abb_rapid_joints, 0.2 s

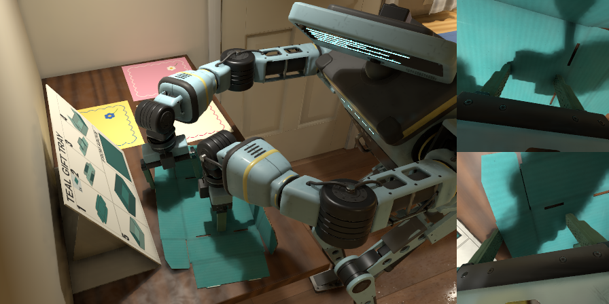R joints 126 5 -88 44 96 -98 -46, 645 -82 30, -16 1 -99, -98 9 16, 110. L joints 132 17 -100 83 98 -83 59, 566 57 15, 0 0 -100, 10 99 0, 76. Torso joints 266. Base. Camera 768 739 823, -24 -72 -65, -95 30 2
T_ROB_R: MoveAbsJ [126.3,5.5,-88.4,44.5,95.6,-98.3,-45.5], vmax, fine, tool0;
T_ROB_R: g_MoveTo 110.0;
T_ROB_L: MoveAbsJ [132.5,17.2,-99.7,83.4,97.7,-83.3,59.3], vmax, fine, tool0;
T_ROB_L: g_MoveTo 75.9;
Set_torso [265.7];
Set_base [0.0,0.0,0.0];

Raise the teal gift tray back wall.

T_ROB_R: MoveAbsJ [126.8,4.9,-87.8,43.5,96.6,-100.4,-45.5], vmax, fine, tool0;
T_ROB_L: MoveAbsJ [131.8,17.0,-100.3,83.1,97.1,-82.9,59.7], vmax, fine, tool0;
T_ROB_L: g_MoveTo 76.0;
Set_base [-0.1,0.0,0.0];
